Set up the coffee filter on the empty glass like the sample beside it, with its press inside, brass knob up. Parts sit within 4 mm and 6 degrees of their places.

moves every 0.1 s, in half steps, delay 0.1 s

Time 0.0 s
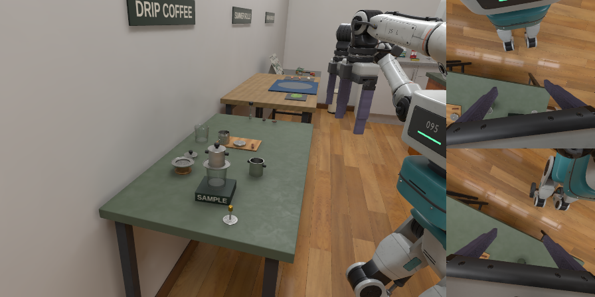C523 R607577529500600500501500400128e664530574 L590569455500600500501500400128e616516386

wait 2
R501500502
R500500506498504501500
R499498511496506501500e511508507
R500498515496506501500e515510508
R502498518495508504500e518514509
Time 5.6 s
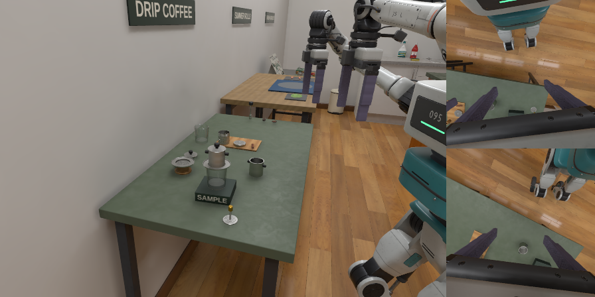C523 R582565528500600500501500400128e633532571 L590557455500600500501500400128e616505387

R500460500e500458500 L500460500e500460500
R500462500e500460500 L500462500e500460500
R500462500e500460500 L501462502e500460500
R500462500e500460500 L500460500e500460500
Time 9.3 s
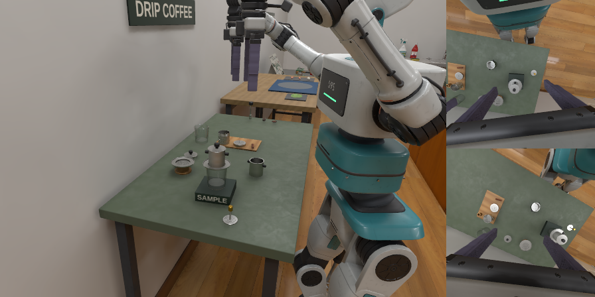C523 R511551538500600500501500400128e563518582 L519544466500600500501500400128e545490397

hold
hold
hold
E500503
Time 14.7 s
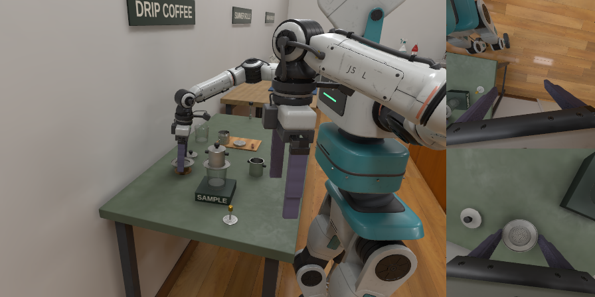C523 R461635520492600501501501400091e529547554 L527576372500600500501500400128e581530325

hold
R500496500
R500482500498502501500
R501466504498506501490
R506456532500510500500
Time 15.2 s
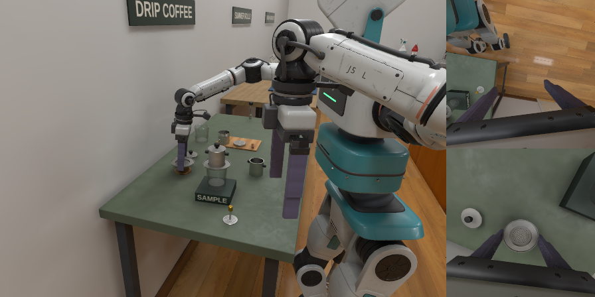C523 R461633520492600500500500400090e530547555 L527576372500600500501500400128e581530325

R513452563500516500500
R517460589500518500500
R519470601500518500500
R519478608500518500500
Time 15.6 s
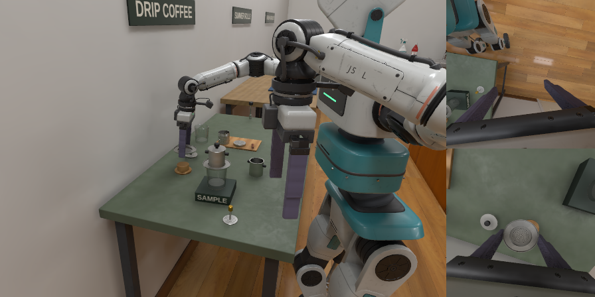C523 R464623535492600501488500401090e538541567 L527576372500600500501500400128e581531325

R519478608502518499500
R521478607501520497500
R521476607500520500500
R519476608500518500500
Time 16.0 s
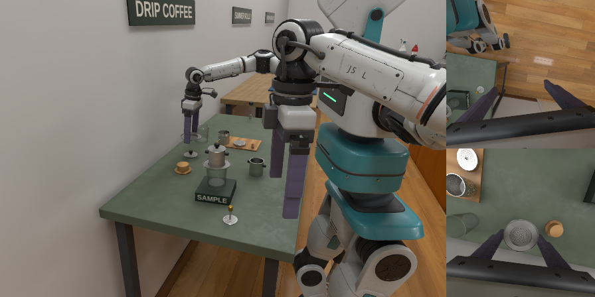C523 R467619555492600502476500403090e544541574 L527576372500600500501500400128e581531325

R519476608502518499500e529490524
R519478608502518499500e528490520
R518480606502518499500
R519490603500520500500
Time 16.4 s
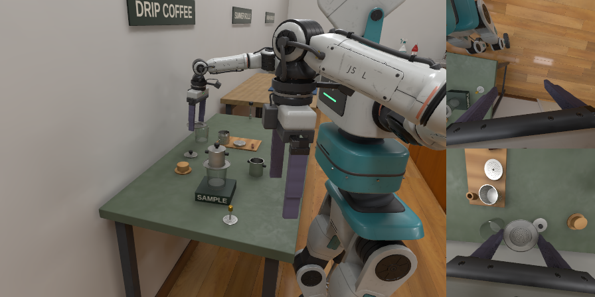C523 R472613582493600503461500408090e552539581 L527576372500600500501500400128e581530325

R518502593500520500500
R511518558502516499500
R503528522502510499500
R499522504
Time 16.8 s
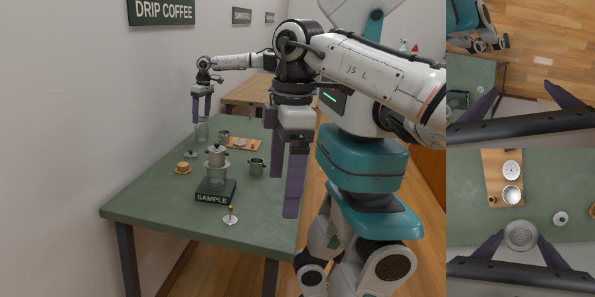C523 R475614597493600504450500413090e554541582 L527576372500600500501500400128e581530325

R501510502501502502500
R500502500
R500500500
hold
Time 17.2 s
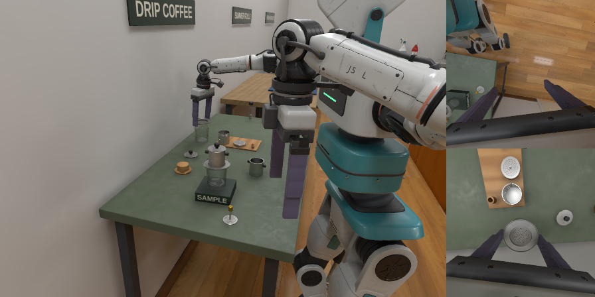C523 R475617598493600505448500415090e554542582 L527576372500600500501500400128e581530325

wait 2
R500502500
R498506501
R498510501
R498512501
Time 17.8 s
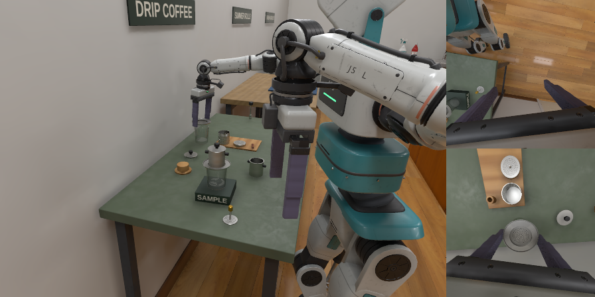C523 R475618598493600504448500415090e554542582 L527576372500600500501500400128e581530325

R499512503
R499510503
R498510501
R500510500
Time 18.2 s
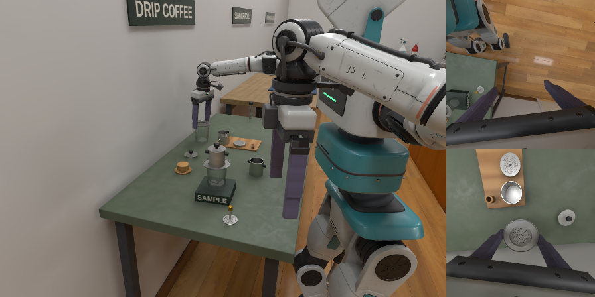C523 R475621599493600504448500415090e553543582 L527576372500600500501500400128e581530325

R500512500
R500512500
R500512500
R500512500
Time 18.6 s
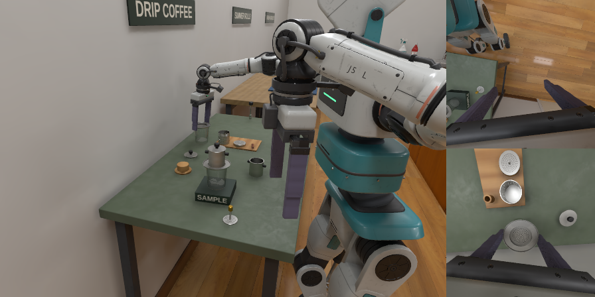C523 R475622599492600504448500415090e553544582 L527576372500600500501500400128e581530325

R500500500
hold
hold
hold
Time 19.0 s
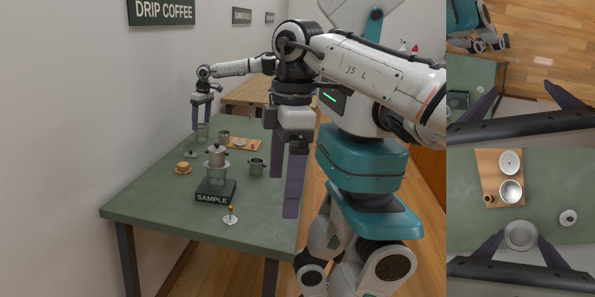C523 R475622599493600504448500415090e553544582 L527576372500600500501500400128e581531325

hold
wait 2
R503498501
R504498505
R503500508
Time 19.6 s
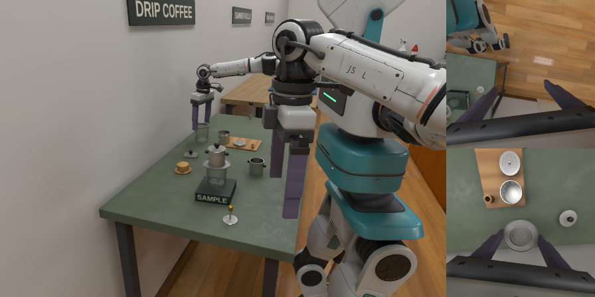C523 R475622599493600505448500415090e553544582 L527576372500600500501500400128e581530325

R502506506
R501510502
R500510500
hold
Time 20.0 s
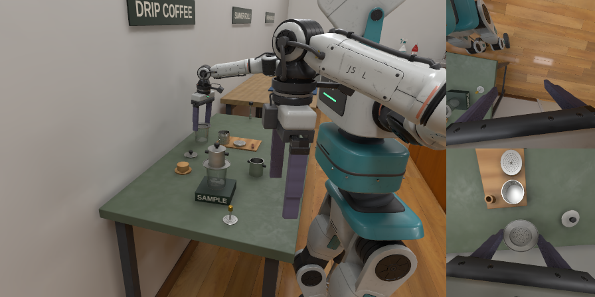C523 R475624600493600504448500415090e553545582 L527576372500600500501500400128e581530325

hold
hold
R500502500500500500520
hold
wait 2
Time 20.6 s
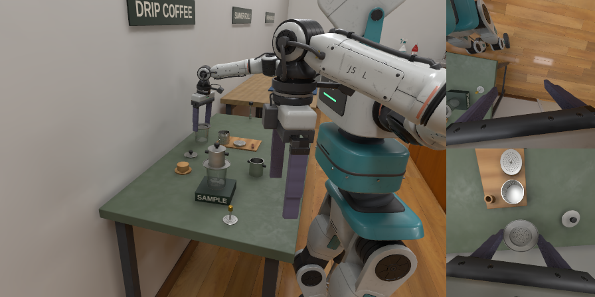C523 R475624600493600505448500415109e553545582 L527576372500600500501500400128e581530325

hold
hold
R500492500
R500476500
R503452497500504500478
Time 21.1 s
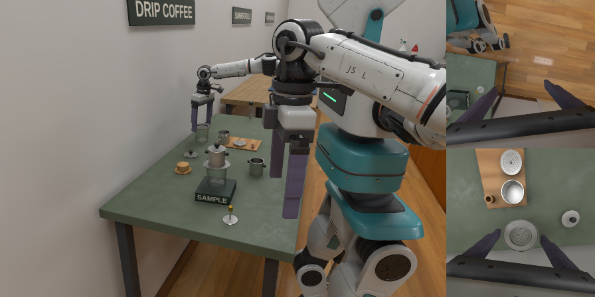C523 R475622600493600505448500415110e553544582 L527576372500600500501500400128e581530325

R509424489500508500500
R523426467500510500500
R542462437499512498500
R559496417499512498500
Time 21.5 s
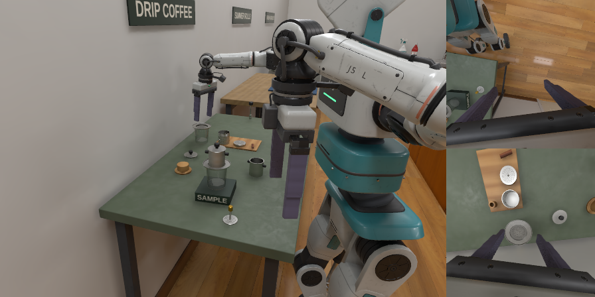C523 R480609592493600505442500419088e560539586 L527576372500600500501500400128e581530325

R565510411500512500500
R567512408500510500500
R566512407497510499500
R566510407497512497500
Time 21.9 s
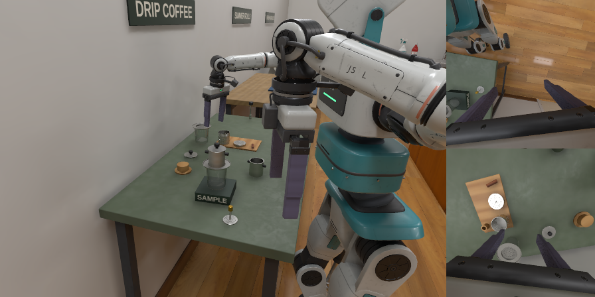C523 R495611573493600507435500424088e571540591 L527576372500600500501500400128e581530325

R567512408497512497500e519496506
R565512409497510499500
R564512407497510499500
R566512407499510498500
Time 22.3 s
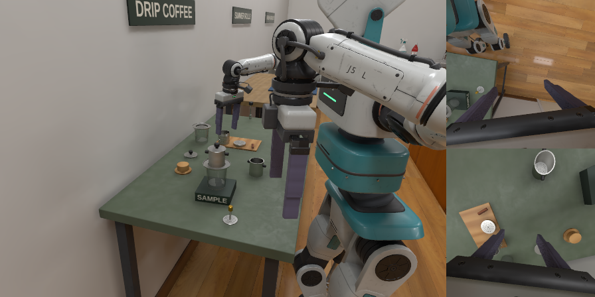C523 R507613555493600507430500429088e574540592 L527576372500600500501500400128e581530325

R566512407499512498500
R567512408497512499500
R565512409497510499500
R563512410497510499500
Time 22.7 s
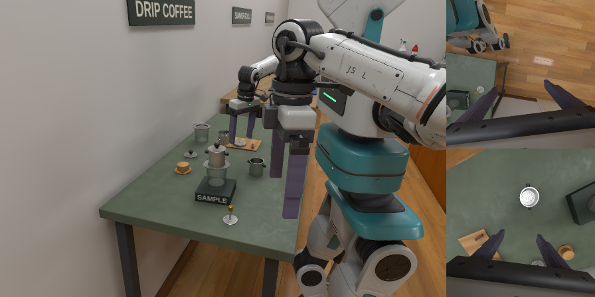C523 R521615536494600507424500435088e570540591 L527576372500600500501500400128e581530325

R563512410497510497500e441488469
R553512425497510497500e445488468
R533516453
R516518478499504498500
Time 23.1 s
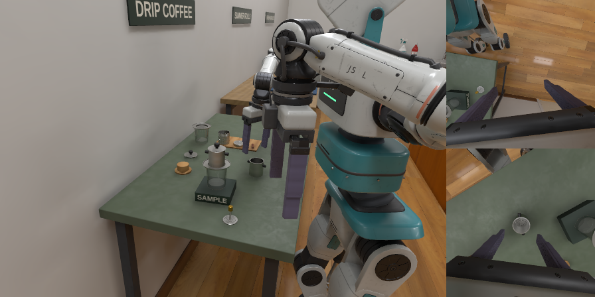C523 R533618518495600507420500440088e559538585 L527576372500600500501500400128e581530325

R508512491
hold
R499502498
hold
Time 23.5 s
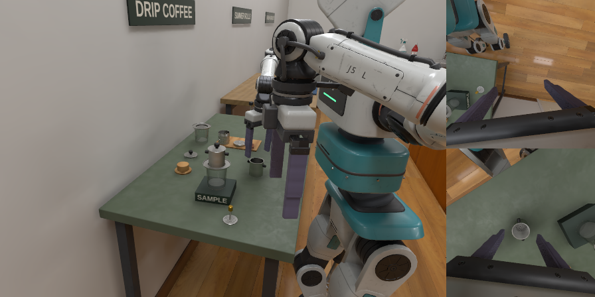C523 R535620516496600507419501441088e556539583 L527576372500600500501500400128e581530325

R500500500
hold
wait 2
R498518501
R498536501499502503500
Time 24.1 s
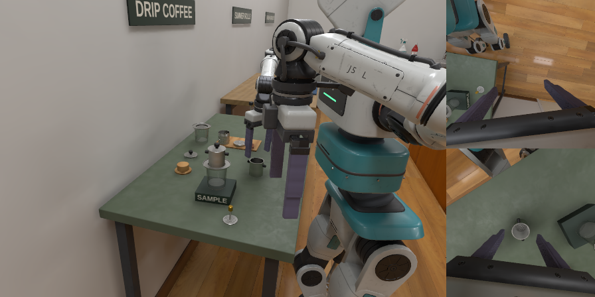C523 R535620516496600507419501441088e556540583 L527576372500600500501500400128e581530325

R500546500
R501550502
R500546500
R500538500
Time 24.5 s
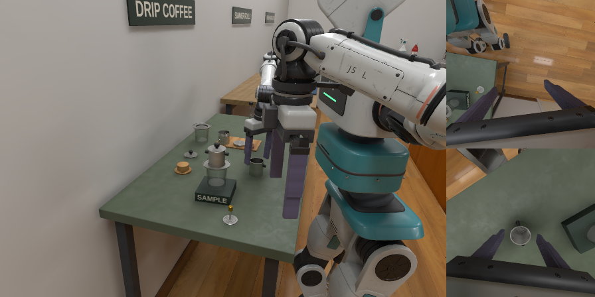C523 R534629517495600506418500442088e555543583 L527576372500600500501500400128e581530325

R500522500
R500506500
hold
hold
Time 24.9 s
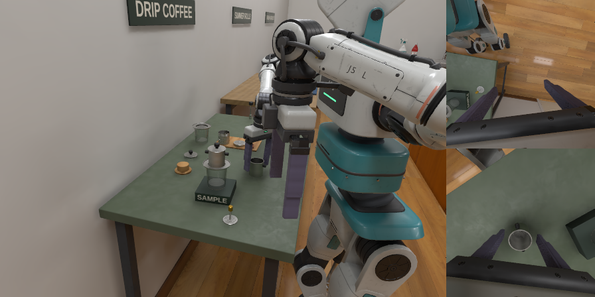C523 R534634517495600506419500442088e554546583 L527576372500600500501500400128e581530325

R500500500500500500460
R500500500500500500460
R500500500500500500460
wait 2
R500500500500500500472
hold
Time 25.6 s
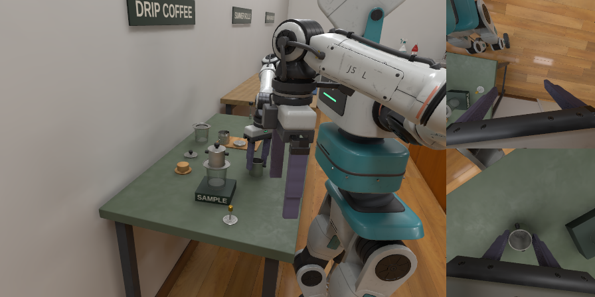C523 R534634517495600506419500442055e554546583 L527576372500600500501500400128e581530325

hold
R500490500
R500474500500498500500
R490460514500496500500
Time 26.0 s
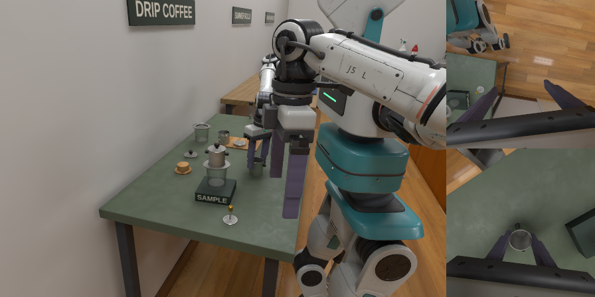C523 R534633517495600506419500442055e554546583 L527576372500600500501500400128e581530325

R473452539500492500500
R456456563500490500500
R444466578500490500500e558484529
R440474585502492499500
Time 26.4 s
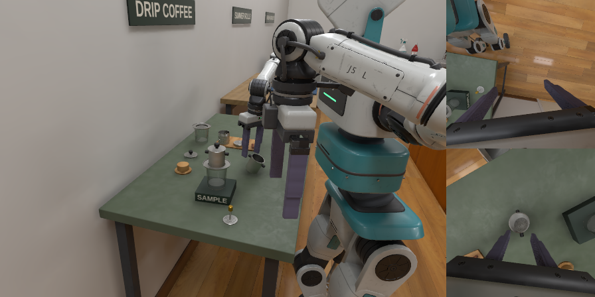C523 R527623526494600505422499437056e563542588 L527576372500600500501500400128e581530325

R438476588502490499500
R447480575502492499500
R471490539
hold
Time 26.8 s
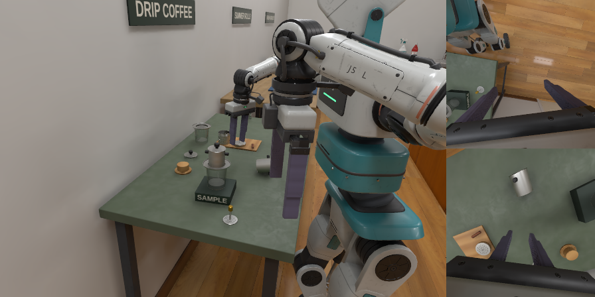C523 R515619543495600505426500433046e572541592 L527576372500600500501500400128e581530325

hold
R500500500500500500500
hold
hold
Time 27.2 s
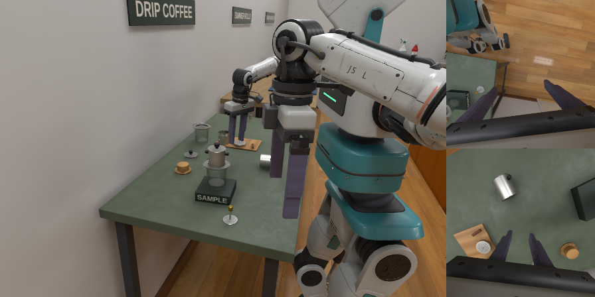C523 R515619543495600505426500433046e572541592 L527576372500600500501500400128e581530325

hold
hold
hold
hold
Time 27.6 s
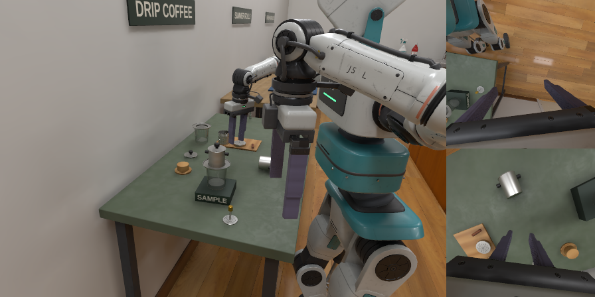C523 R515619543495600505426500433046e572541592 L527576372500600500501500400128e581530325

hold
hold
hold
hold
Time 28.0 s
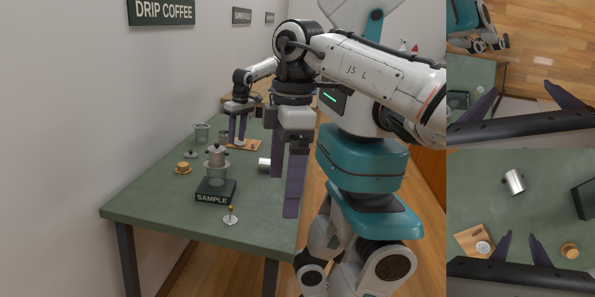C523 R515619543495600505426500433046e572541592 L527576372500600500501500400128e581530325

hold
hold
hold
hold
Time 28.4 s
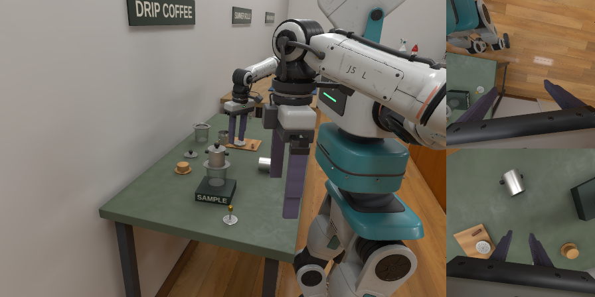C523 R515619543495600505426500433046e572541592 L527576372500600500501500400128e581530325

hold
B499500500
B491500500
B476500500
B461500500
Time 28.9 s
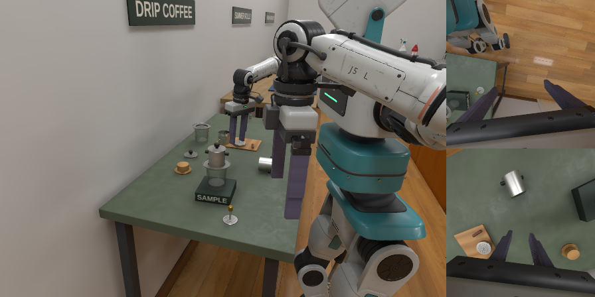C523 R519619543495600505426500433046e576541592 L531576372501600500501500400128e585530325

B450500500
B445500500
B445500500
B450500501
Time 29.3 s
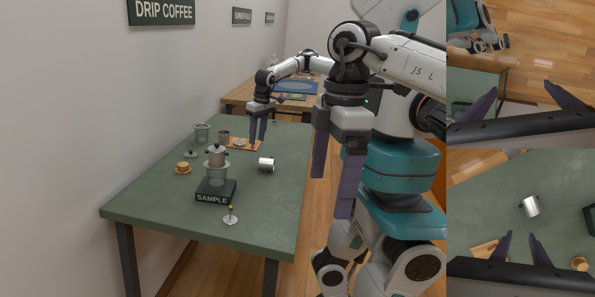C523 R540619543495600505426500433046e593541592 L552576372500600500501500400128e602530325

B459500501
B473500500
B489500500
hold
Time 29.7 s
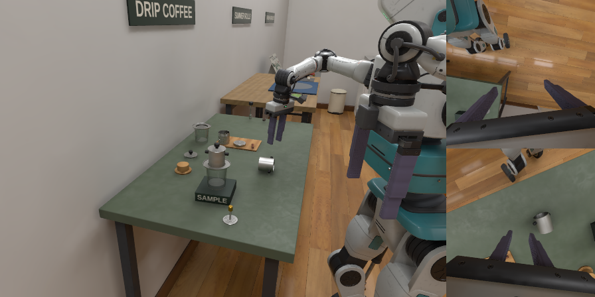C523 R556618543494600505426500433046e611541592 L568575372500600500501500400128e621531325

hold
hold
hold
hold
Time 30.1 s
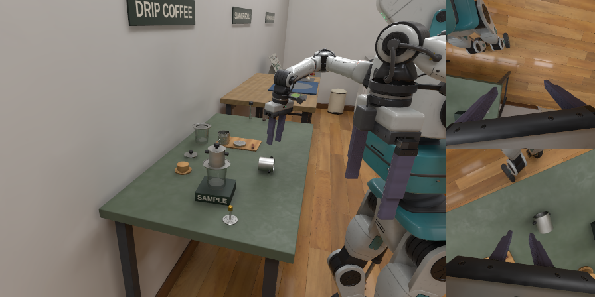C523 R555619543495600505426500433046e611541592 L567576372500600500501500400128e621530325

hold
R499502496501496502539
R499502490504492505500
R496504480508484510500
R493506473509478516500
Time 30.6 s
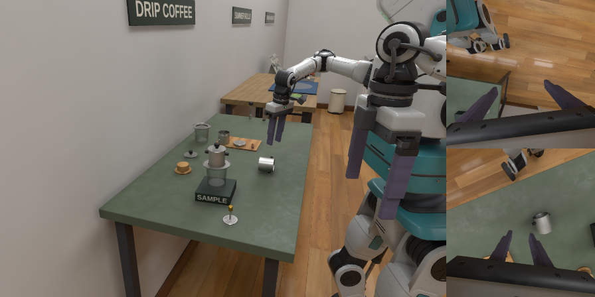C523 R554619542492599507429499429058e610541591 L567576372500600500501500400128e621530325

R493508471510476518500
R492508469510474518500
R489506468511474520500
R491506467511474520500
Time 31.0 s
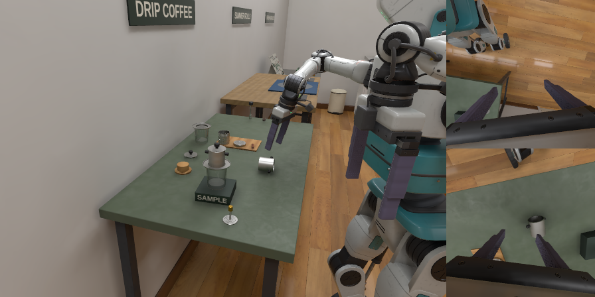C523 R553621536479597512442497419085e608541590 L567576372500600500501500400128e621530325

R491506467512474517500
R491506467512474517500
R491506467510474518500
R493504471510476518500
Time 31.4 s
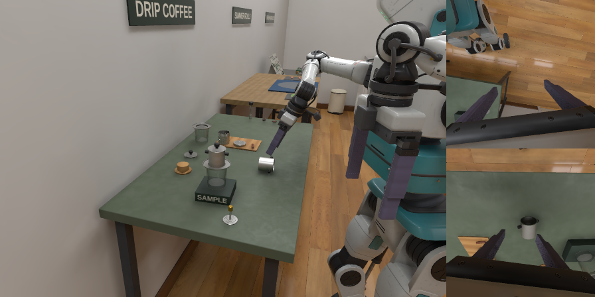C523 R551622528461591514462498407085e601543587 L567576372500600500501500400128e621530325

R497502478506482513500
R498500486503490508500
R497502492501496504500
R499502498503498501500
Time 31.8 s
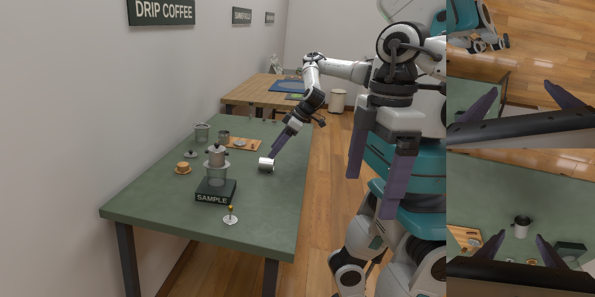C523 R550622524452587513473499404085e598544586 L567576372500600500501500400128e621530325

hold
hold
hold
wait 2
R494510502
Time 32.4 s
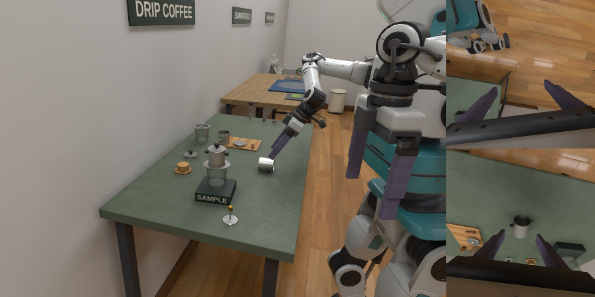C523 R550623524452587514473500404085e598544585 L567576372500600500501500400128e621530325

R487522504e495502497
R480532504e490504495
R478536505498500501500
R478538505
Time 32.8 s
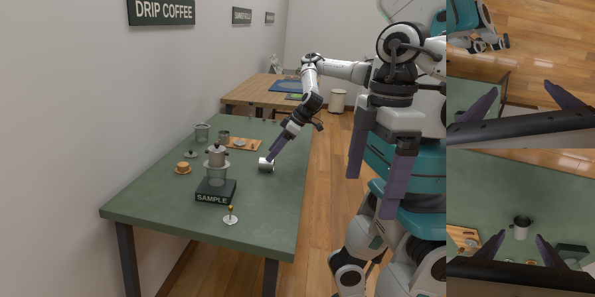C523 R547628525452587514473500404085e596545584 L567576372500600500501500400128e621531325

R481538506
R483532506
R487526504
R492514503
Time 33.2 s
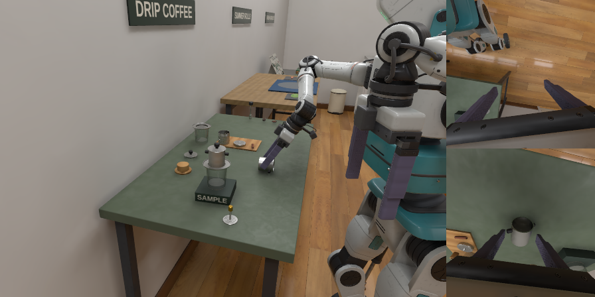C523 R543635526452587513473500404085e595548584 L567576372500600500501500400128e621531325

hold
hold
R499500498500502500461
hold
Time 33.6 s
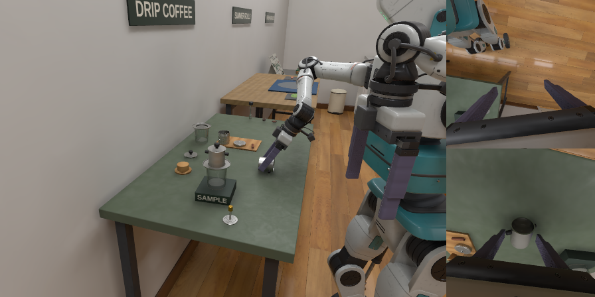C523 R542637526452587513473500404085e595548583 L567576372500600500501500400128e621531325

R500500500
hold
hold
hold
